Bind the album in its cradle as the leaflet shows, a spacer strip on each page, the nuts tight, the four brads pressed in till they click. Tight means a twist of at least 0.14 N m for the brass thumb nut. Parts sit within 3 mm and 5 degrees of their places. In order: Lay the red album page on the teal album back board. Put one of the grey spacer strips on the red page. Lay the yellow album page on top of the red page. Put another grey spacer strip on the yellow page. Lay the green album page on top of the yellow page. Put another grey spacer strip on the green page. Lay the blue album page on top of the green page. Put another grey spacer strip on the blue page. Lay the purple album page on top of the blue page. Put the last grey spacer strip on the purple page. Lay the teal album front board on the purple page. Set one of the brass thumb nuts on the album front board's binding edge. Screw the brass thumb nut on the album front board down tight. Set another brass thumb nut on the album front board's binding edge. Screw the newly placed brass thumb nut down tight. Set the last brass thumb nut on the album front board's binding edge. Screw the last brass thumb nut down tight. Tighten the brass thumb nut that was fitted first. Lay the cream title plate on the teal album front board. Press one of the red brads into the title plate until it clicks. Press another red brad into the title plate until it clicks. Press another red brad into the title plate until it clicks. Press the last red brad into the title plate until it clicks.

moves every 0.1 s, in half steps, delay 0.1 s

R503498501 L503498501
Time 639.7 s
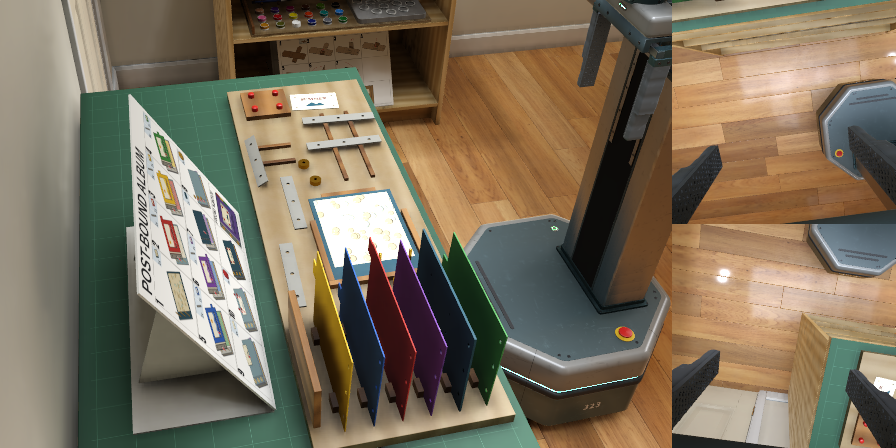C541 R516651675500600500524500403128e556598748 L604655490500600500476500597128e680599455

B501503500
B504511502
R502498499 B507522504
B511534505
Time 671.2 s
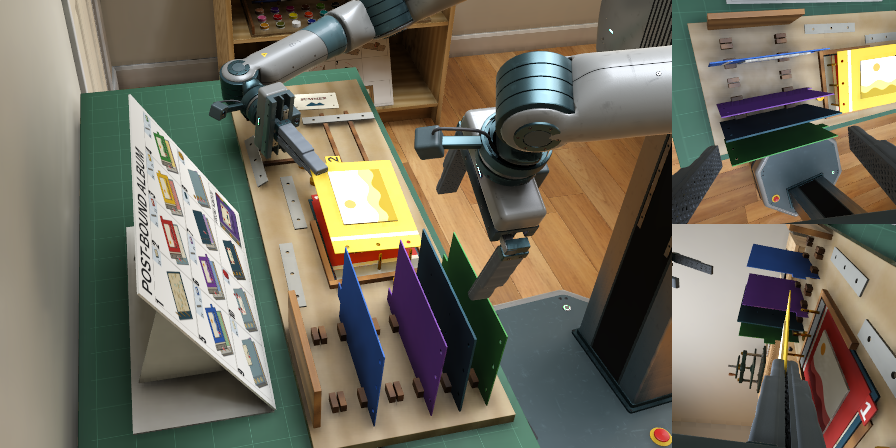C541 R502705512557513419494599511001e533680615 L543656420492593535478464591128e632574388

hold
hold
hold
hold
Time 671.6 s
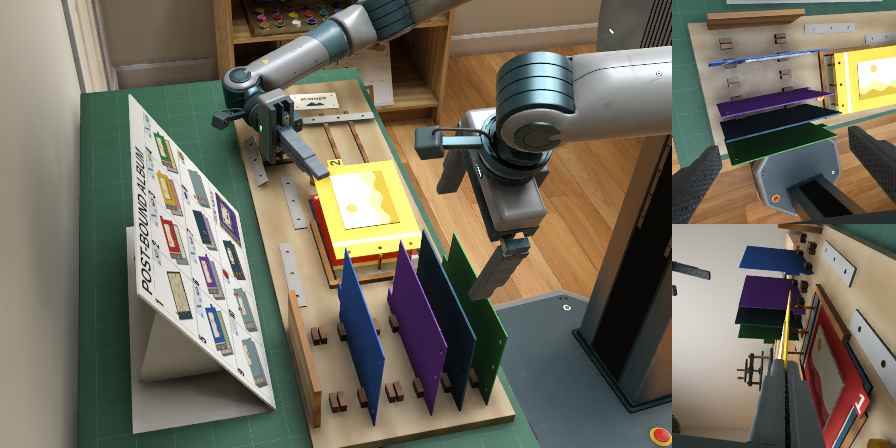C541 R503706512557512419497599512001e533680614 L543656420492593535478464591128e632574388

R503498501503500501500
R506500501
R506502501503498501500
R504506502
R501506502
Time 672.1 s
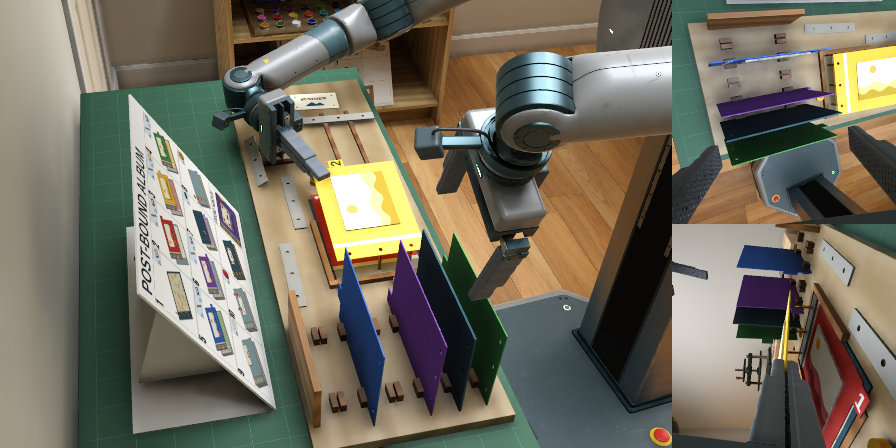C541 R503707512557513419497599514001e533680614 L543656420492593535478464591128e632574388

R501508502500500500500
R503508501503500501500
R503508501506500501500
R503508498511500502500
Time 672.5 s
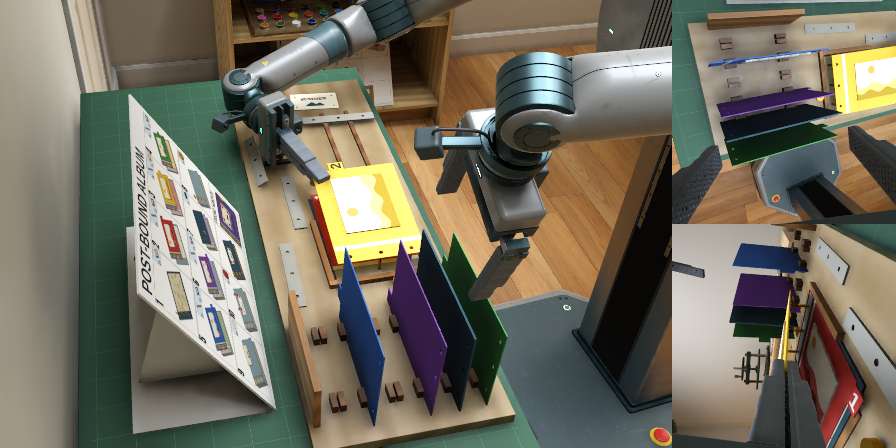C541 R503708512558514420497599515001e533680614 L543656420492593535478464591128e632574388

R503510498512500504500
R503510498514500503500
R502510499512500504500
hold
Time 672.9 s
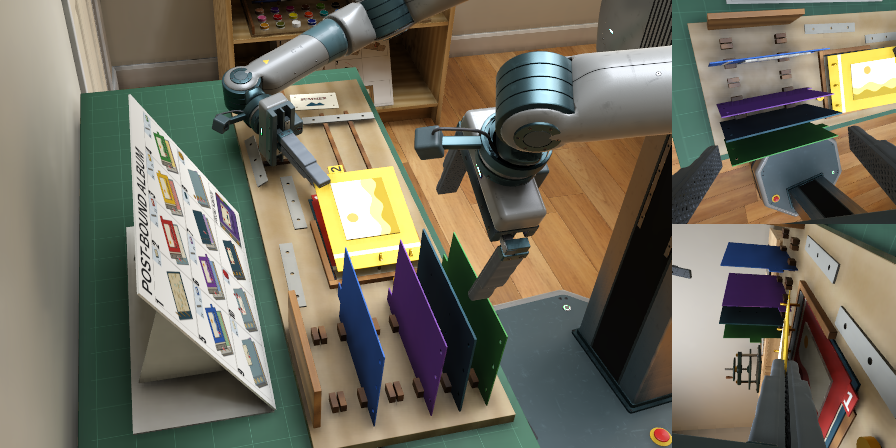C541 R503710512557520421495598521001e532678614 L543656420492593535478464591128e632573388

R502504499
R503500501503500501500
hold
hold
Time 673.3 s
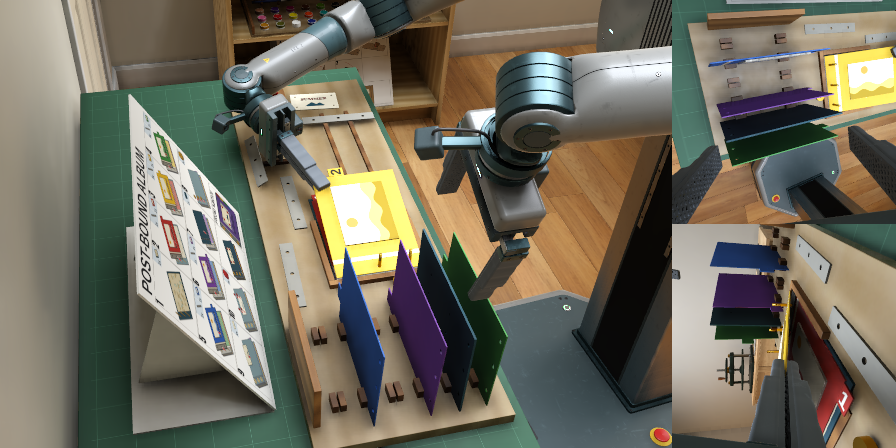C541 R503711511557523421494597524001e532678614 L543656420492593535478464591128e632574388

hold
hold
R501496502500500500519
hold
hold
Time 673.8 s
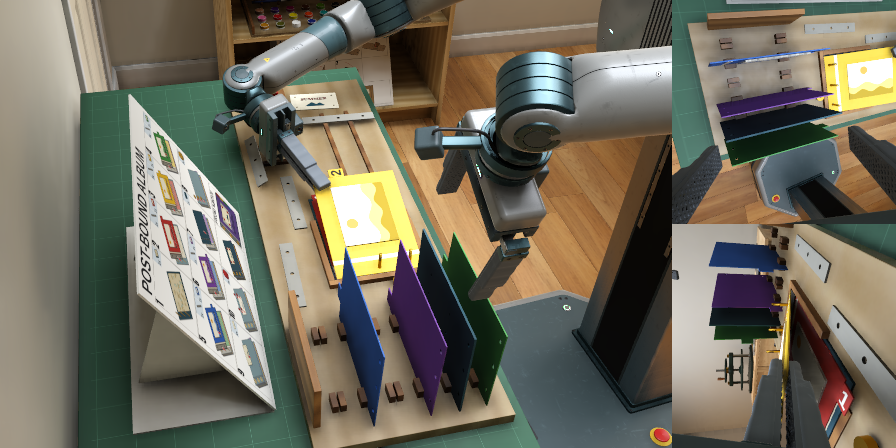C541 R503711511557523421494597525020e532678614 L543656420492593535478464591128e632574388

hold
R502500503501500502500
R500510510506498513500
R494522519514498524500
R484528537520496533500
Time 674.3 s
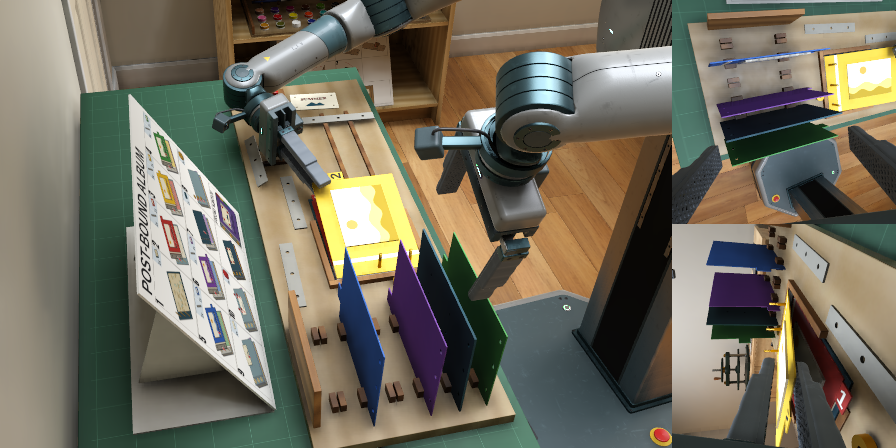C541 R503713512556528422489596527020e532677616 L543656420492593535478464591128e632574388

R477528552522498536514
R475514570525500529500
R481500586529504524500
R496486607540512523500
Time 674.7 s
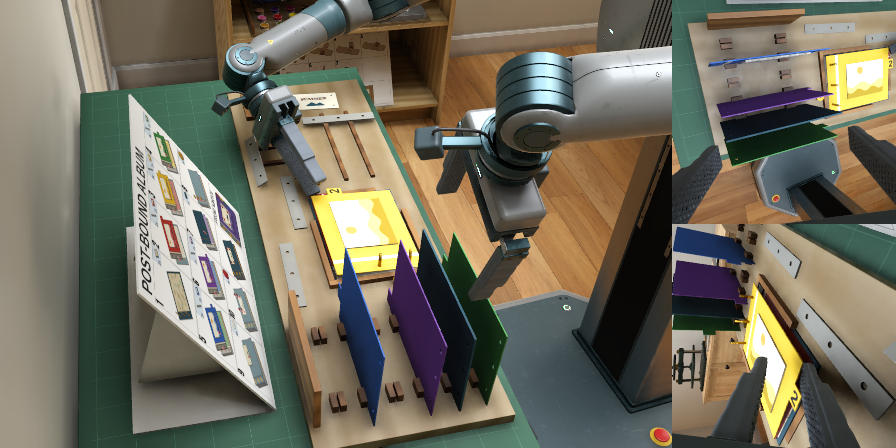C541 R499716522550547428474588540034e531671624 L543656420492593535478464591128e632574388

R511476626554518526500
R523476644566524530500
R530480654575528531500
R533492662579530533500
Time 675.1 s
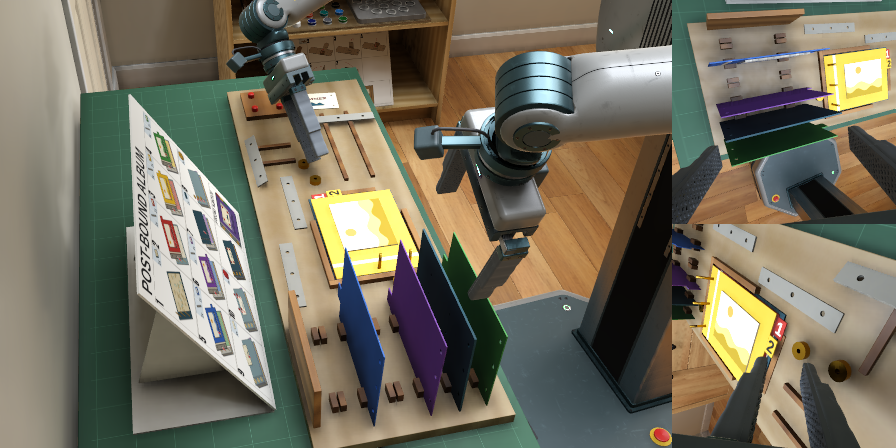C541 R501713543533576444468565569034e534655646 L543656420492593535478464591128e632574388

R534500666581532534500
R531508666581532534500
R530510661577530532500
R525508636564524526500
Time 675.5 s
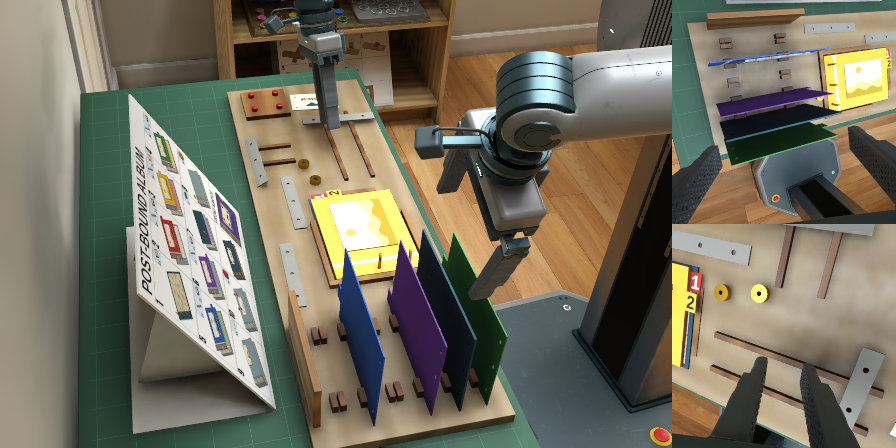C541 R507714568510597478474524594034e539643659 L543656420492593535478464591128e632574388

R519504603548518521500
R511502563531510513500
hold
R503500512508502502500
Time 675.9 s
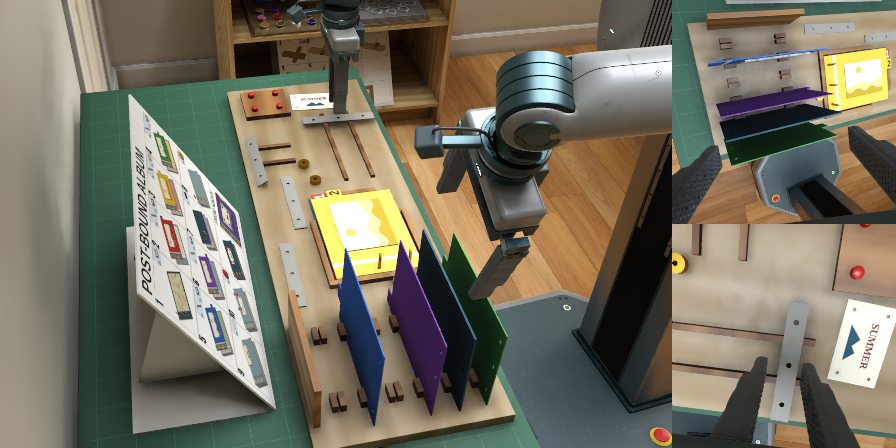C541 R509715581500600498481502598034e540641661 L543656420492593535478464591128e632574388

hold
hold
hold
hold
hold
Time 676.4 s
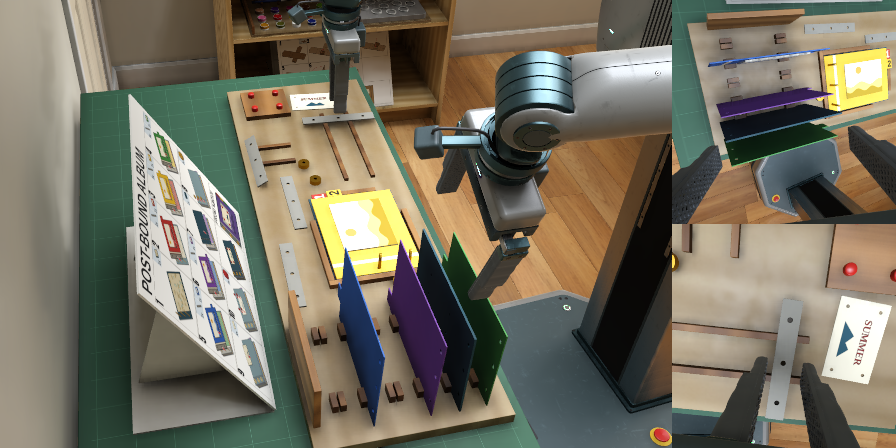C541 R509715582500600500481500598034e540641661 L543656420492593535478464591128e632574388

R503500498
hold
hold
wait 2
R504512502
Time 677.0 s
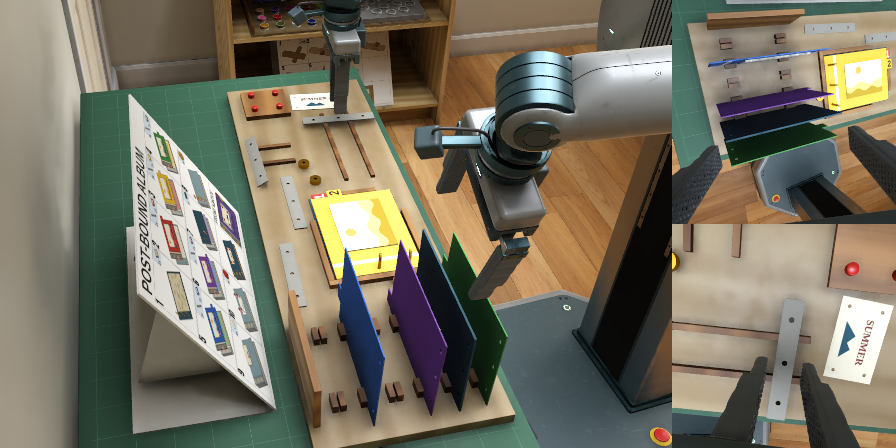C541 R509715581500600500481500598034e539641661 L543656420492593535478464591128e632574388

R504526502500502500500
R504538502
R504542502
R504532502
